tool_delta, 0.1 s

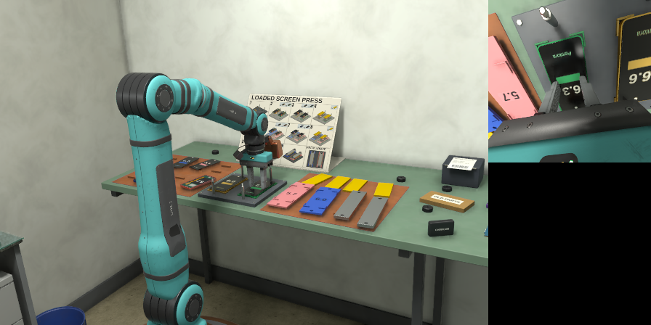R 3 651 1690, 0 100 0, -85 0 53, 38. Base. Camera 683, -2 32 95, 100 7 0

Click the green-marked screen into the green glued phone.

R494495489500500501500
